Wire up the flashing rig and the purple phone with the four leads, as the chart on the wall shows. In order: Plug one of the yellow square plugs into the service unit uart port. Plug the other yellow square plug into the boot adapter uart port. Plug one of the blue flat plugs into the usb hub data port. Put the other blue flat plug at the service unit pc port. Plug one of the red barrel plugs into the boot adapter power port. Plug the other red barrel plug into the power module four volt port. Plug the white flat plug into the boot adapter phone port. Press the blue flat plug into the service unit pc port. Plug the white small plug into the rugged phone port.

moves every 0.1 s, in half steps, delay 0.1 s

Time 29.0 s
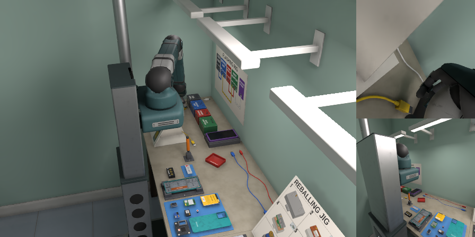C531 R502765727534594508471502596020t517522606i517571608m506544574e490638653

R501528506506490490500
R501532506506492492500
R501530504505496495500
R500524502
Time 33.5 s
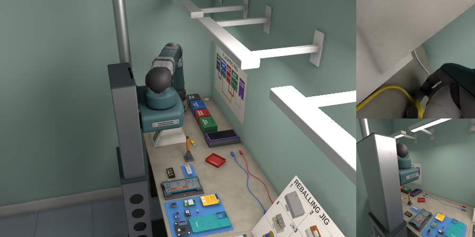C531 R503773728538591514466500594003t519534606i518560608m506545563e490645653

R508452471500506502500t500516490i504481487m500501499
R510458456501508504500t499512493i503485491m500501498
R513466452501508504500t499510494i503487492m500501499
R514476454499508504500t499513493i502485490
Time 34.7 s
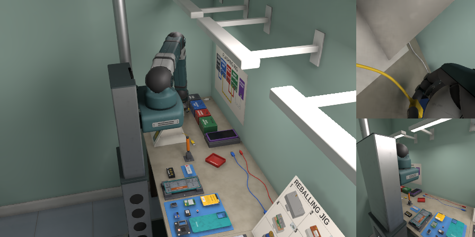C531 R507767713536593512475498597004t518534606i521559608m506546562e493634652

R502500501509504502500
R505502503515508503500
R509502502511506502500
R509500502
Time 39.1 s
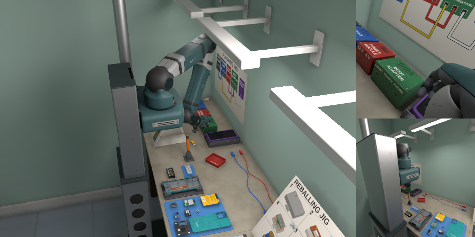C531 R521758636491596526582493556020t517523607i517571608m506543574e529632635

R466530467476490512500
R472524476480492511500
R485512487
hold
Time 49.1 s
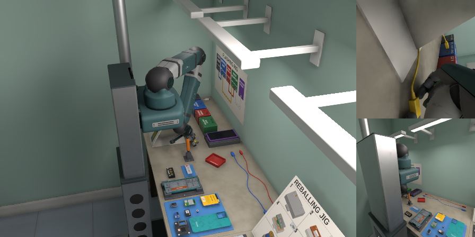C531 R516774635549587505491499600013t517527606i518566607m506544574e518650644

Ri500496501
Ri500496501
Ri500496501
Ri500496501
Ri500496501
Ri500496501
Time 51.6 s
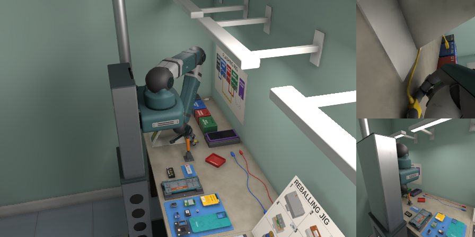C531 R516774635549587505491500600004t517532607i519558608m507545562e518650644

hold
R503504503
R503484505498500500500
R506466515495500503500
R510466543482500512500t503515489i503482487
R515474571472502521500t502511492i502485491m500501498
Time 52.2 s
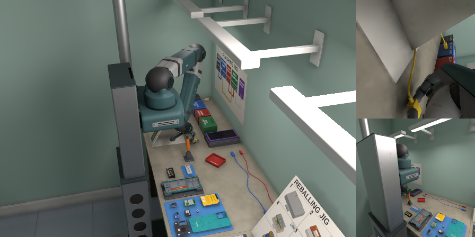C531 R517769639546589499491505599004t517532607i519558608m507545562e516638644

R514474579474502521500t502509493i502487492m500501499
R507472574483502514500t501511492i502485491
R498474570494498508500t501513491i503483489m500500501
R493480565503496503500
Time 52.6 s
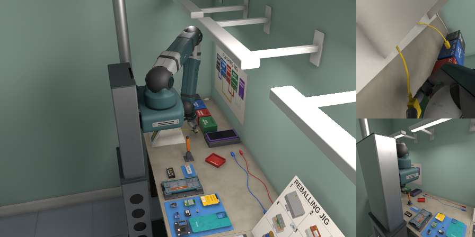C531 R519764653536593487490517598005t518532607i519558608m507546561e511621643

R489488558508494498500t501509493i502487492
R490496552511492495500t500506495i501489494
R491506541517490492500
R495516530520488487500
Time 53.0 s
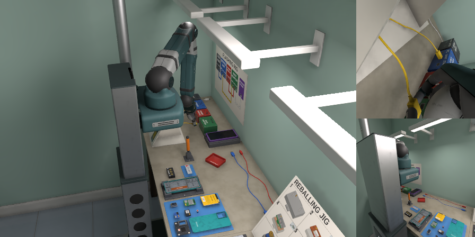C531 R518762666538592495485511598005t518532607i518558608m507546562e507622645

R498522519519488485500t500509493i503487492
R498524509517490486500t500508494i503488493
R498516500512494491500t500506495i502489494
hold
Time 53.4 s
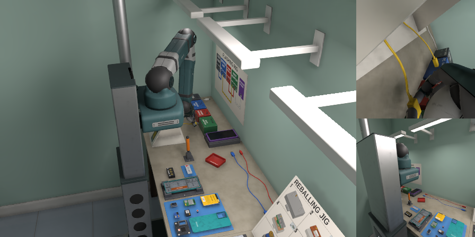C531 R517767670547587511478500598004t518533607i522557608m507546562e506631648

Ri498489493
hold
hold
R502502501497496497500
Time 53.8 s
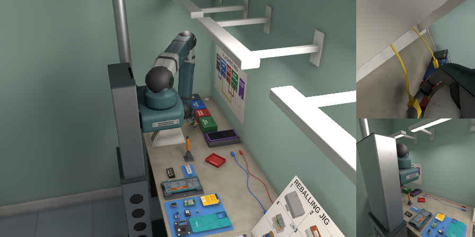C531 R517767670548587511478500598005t518532607i518558608m507546562e506631648

R503502505494492493500
R503502505494490491500
R505500505494490493500
R507500503495496497500
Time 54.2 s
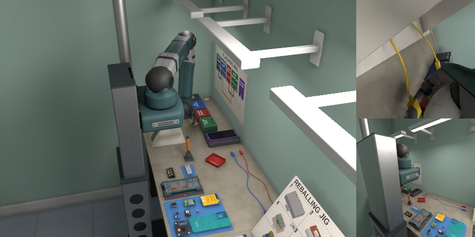C531 R518767671551585511472505596005t518532607i518558608m507546562e506631648

R509500502
R509500502500502500500
R509500502
R509500502500502500500
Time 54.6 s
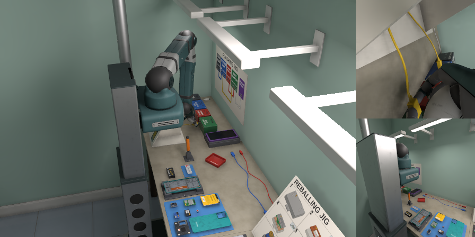C531 R520767671552585510472506596005t518532607i518558608m507546562e507631647

R511500504t500509494i503487492
R512502505500502500500t499511493i503485490
R511502504t499513492i504483489
R511502504500502500500t499515490i504481487
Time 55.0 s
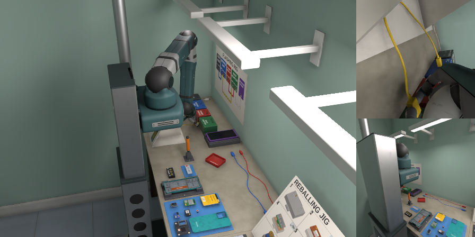C531 R521767672552585509473506596005t520532607i519558608m507546562e508631647

R514502505t499518489i504480486
R514502507500502500500t499519488i505479485
R514502507
R512502505502502501500t499519488i504480486
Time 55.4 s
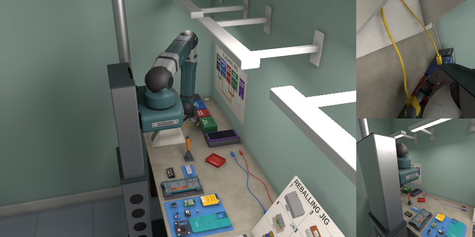C531 R523767672552585508474507596005t521532607i519558607m507546562e509631647

hold
hold
hold
R500502502
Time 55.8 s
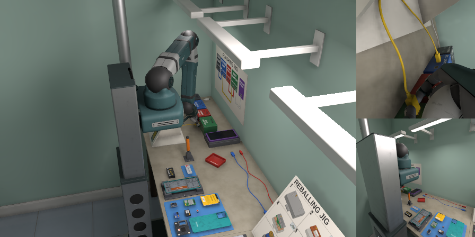C531 R524767672552585508475506597004t522533606i519558608m507546562e509631646

R496502501
R496504501500498500500
hold
hold
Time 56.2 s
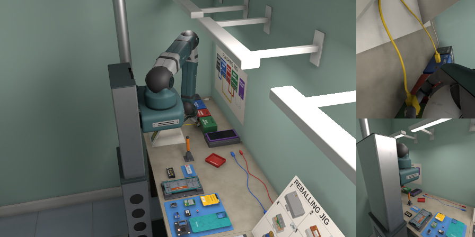C531 R524767672553585509474506596004t521533607i519558608m507546562e509631647

R499502502t499511495i502488493
Rt501500500i500499500
Rt500498500i500502500
R498498500t501495501i500505500
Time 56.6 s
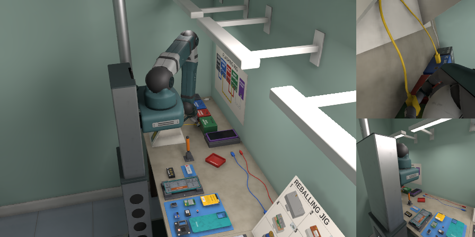C531 R523767672552585509474506596006t521532607i518558608m507546562e509631647

R499480494501506504500t498490499i499513499m500499503
R500460482504512509500t497489499i499513499m500498507
R505454450514528517500t496494500i499508500m500498507
R512458419522544524500t497499500m500499507
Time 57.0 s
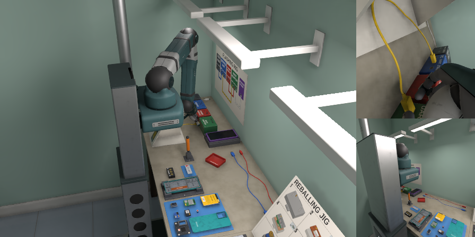C531 R523761669549587508481502598021t519521607i517570607m507544567e510624645

R530468402523556527500t498502500m500500505
R547478394519562530500m500500504
R561488393517566529500
R572494397514566525500
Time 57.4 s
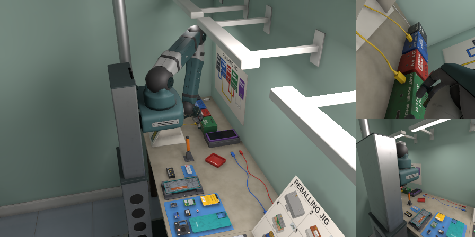C531 R529755648532595505525487596020t517522607i517571608m507543573e525623636

R577496400512568524500
R579498399514570523500
R580504397514570523500
R579512397516570523500m500500501
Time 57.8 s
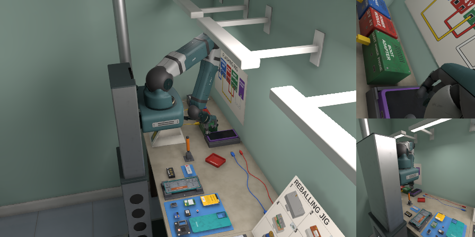C531 R546755624513599504576487564020t517523607i517571608m507543574e543623618

R574526403517568521500
R565536411517564519500
R556542423514556517500
R544544434512546516500
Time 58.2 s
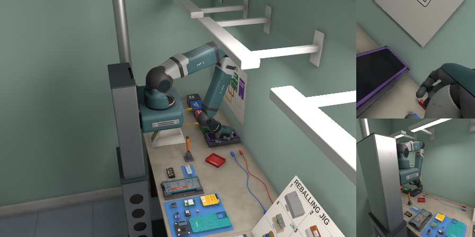C531 R558761609503599513596494526020t517523607i517571608m506543575e555627600

R535538447511538510500
R527528459508528506500
R517514475503516503500
R505504488
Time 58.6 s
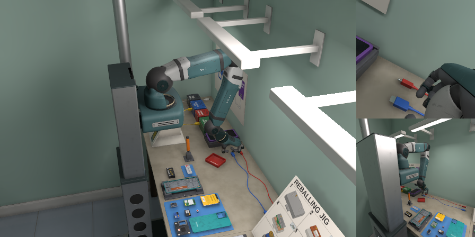C531 R564768599499598520600501500020t517523607i517571608m506543575e559632591

hold
R500500498500500500500
R500502502500498500500
R497508513498492499500
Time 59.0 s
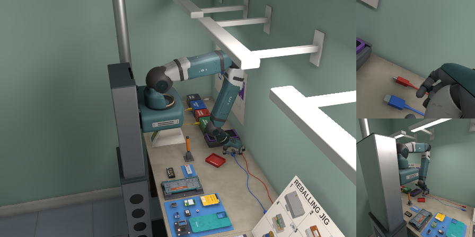C531 R564768599499598520600501501020t517523607i517571608m506543575e559632591

R494516526496486499500
R494522526496488499500
R496524517498492499500
R500522508
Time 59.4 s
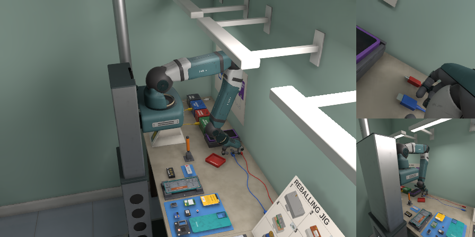C531 R563773603499598518600500509020t517523607i517571608m506543575e558636595

R499520502500498500500
R499512502
hold
hold
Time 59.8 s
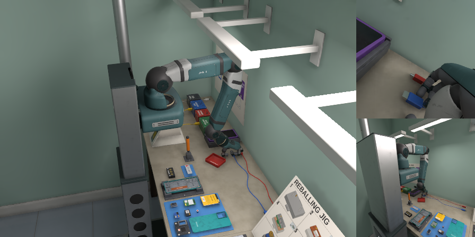C531 R563775604499598518600500509019t516523606i517571608m506543575e558639596

Rt501504500i500495500
hold
Ri500495500
Ri501495500
Rt501502501
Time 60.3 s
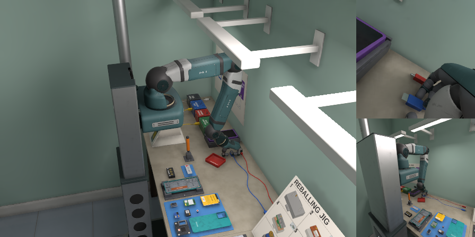C531 R563775604499598518600500509013t517526606i518565607m507543575e558639596

Rt500503501i500495501
Rt500503501i500495501
Rt500504500i500495500
Rt501504500i501495500
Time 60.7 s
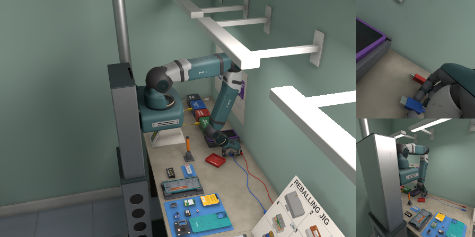C531 R563775604499598518600500509008t517529606i518560608m507543575e558639596

Rt501504500i501495500
Rt501503499i501497498m500500499
Rt501511495i502489493m500500497
Rt502519489i504482487
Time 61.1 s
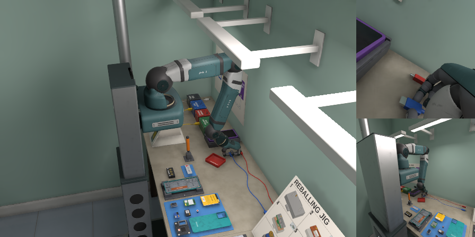C531 R563775604499598518600500509005t519531606i519559608m507543573e558639596

Rt501520488i504480486m500500497
Rt501522487i505478485m500500497
Rm500500497
R500506500m500500497
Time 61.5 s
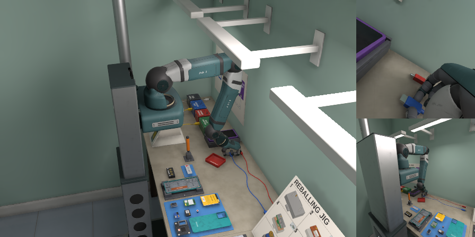C531 R563775604499598518600499509004t519533606i518559608m507543569e558639596

hold
R500502500m500500497
R500480500500502502500
R500454502504504501500i505477484m500500497
R498424511513514503500t500518489i505480486m500500497
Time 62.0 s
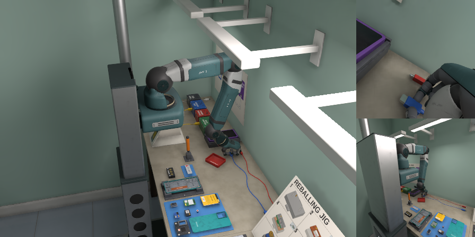C531 R563772604498598518600500508004t519533607i518559609m507543566e557634596

R496408517522524507500t499514491i503483489
R487408524530536514500t499510494i503487492m500501498
R474420529537544518500t499511494i503485491
R460448530540548523500t500513493i502483489m500501499
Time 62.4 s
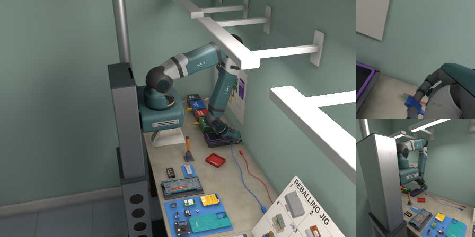C531 R561752609498593537599507487003t518534606i520558609m507544563e551615597

R450474530541550527500t501515492i502481487
R441494530538552532500m500501500
R436504532537552534500t501513494i503483489
R432508533535550535500t500508496i502487492m500501499
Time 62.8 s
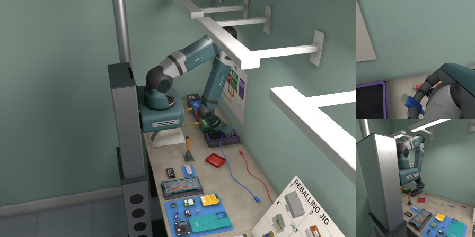C531 R548747617500575566580540455003t518534606i519558609m507545562e547614606

R431510531531550536500t500507496i502488492
R430516527524550542500
R428526525516548543500t501507496m500500501
R429542521504542544500t501508496i503486491
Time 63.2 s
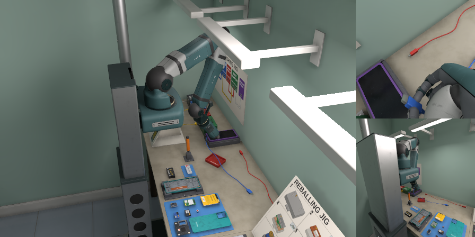C531 R533750624507562578543568441004t517534606i518558609m507546562e539617620

R431554520490536545500t501511495i503484490
R439554531479530542500t501513493i504482488
R448548543472524537500t502515492i503481486
R459538553468520530500t502517490i503479484
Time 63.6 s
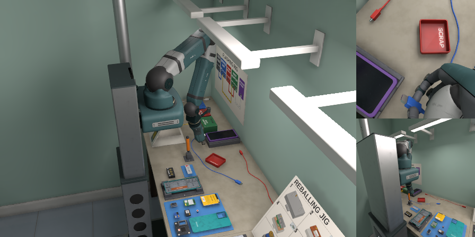C531 R520762630505574568506567426003t518534606i518558609m507546563e526619634

R468528555466516522500t502519489i505478482
R479518550465512518500
R489510542467510516500
R499502537466508514500
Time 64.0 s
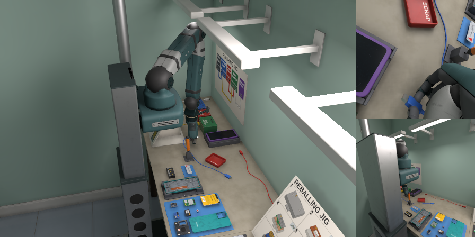C531 R514767639500587550490549414003t518534605i519558609m507546563e514619641

R505498532468506514500
R508504527472504511500
R507516521476504510500t502517491i505478483
R505524511487502505500t501513494i504481487m500500499
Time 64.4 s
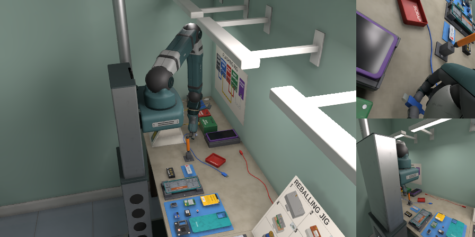C531 R514769645493596527481525405003t518534605i518558609m507546563e513624643

R503526503t500508497i503485490m500500498
R502516500t500506498i503487492m500500499
Ri503487491
R500500500500500500500m500500501
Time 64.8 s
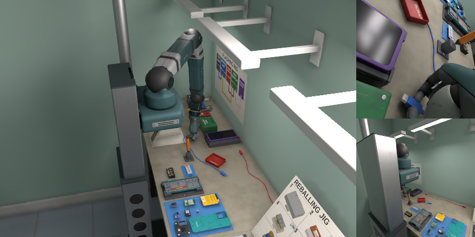C531 R515773645492596525481523405004t518533606i518558609m507546561e513628644

hold
hold
Rt500506497i502490494
Rt500502499i501496498
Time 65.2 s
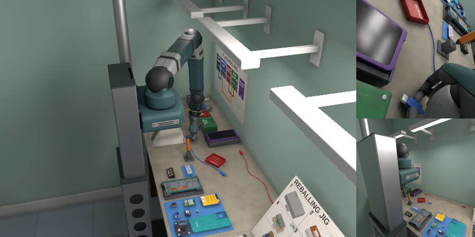C531 R515773645492596525481523405004t518533606i518558609m507546562e513628644

R500498500t500499500i500501500
Rt500497500i500503500
Rt500495500i499505499
Rt498490499i498513498m500499505
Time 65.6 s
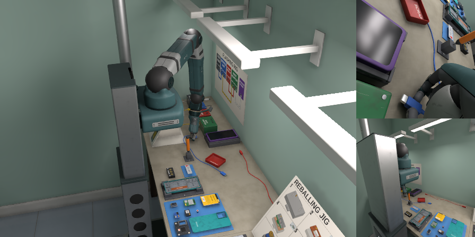C531 R515772645492596525481523405008t518531607i518561609m507546562e513628644

Rt499490500m500499506
Rt499495500i499507500m500498508
Ri500501500m500499507
Rt500501500i500499500
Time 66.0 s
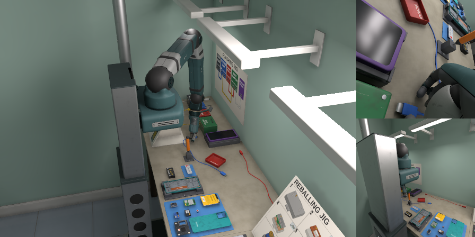C531 R515772645492596525481523405021t517522606i517572608m507543571e513628644

R500496500m500500503
R498480499502494501500
R495466497505486505500
R493470497509472510500m500500501
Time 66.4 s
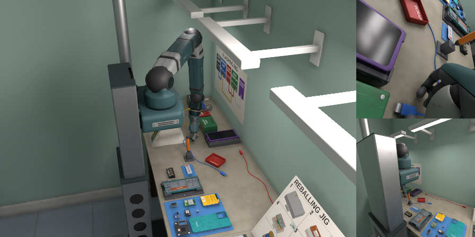C531 R514770645490596526484524404021t517522606i517572608m507543573e513624643

R491484496514456515500
R489494496517444519500
R487496497519438520500
R485498495521432520500
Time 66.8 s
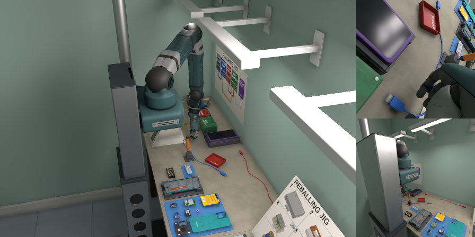C531 R511766645469591529514535407020t517522606i517572608m507543574e513620642

R485500495521430518500
R486502495520428516500
R487502497522428513500
R491500496523428511500
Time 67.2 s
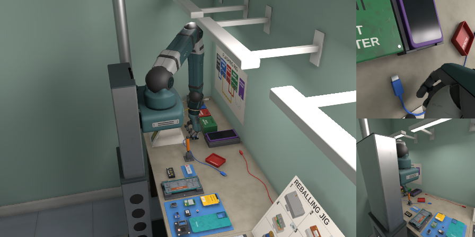C531 R506766643442580517557554438020t517522606i517572608m507543574e514620641

R495500497524428507500
R500504498527430502500
R504504501528430497500
R506504501531430491500
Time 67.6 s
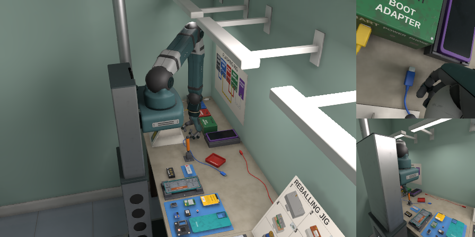C531 R506766642436577501575563480020t517522606i517572608m507543574e515619640

R511506502532432486500
R511506502530432481500
R511506502527434477500
R511506502525434474500
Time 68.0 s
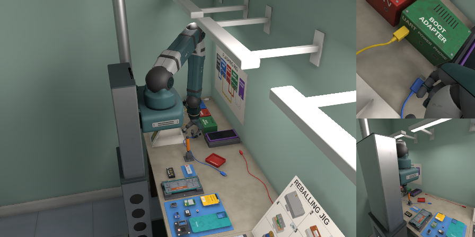C531 R509768642452587487577549541020t517522606i517571608m507543574e517621640

R511504504522434470500
R510500506519436469500
R508498506516438465500
R508498508513444466500
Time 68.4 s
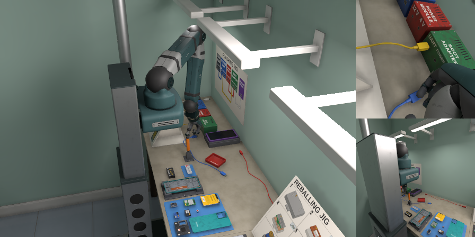C531 R512769643478596483559527576020t517522606i517571608m507543574e517624641

R508496508511448467500
R508494508509454467500
R506494509507458470500
R506494509506464472500
